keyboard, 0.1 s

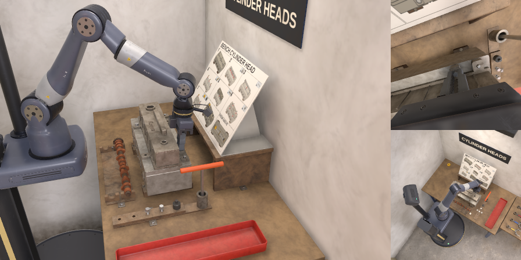R -61 667 1072, -9 100 -2, 27 0 -96, 11. Base. Camera 793, -1 49 87, 100 1 0

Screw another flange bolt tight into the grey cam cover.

> f1 e2 x11
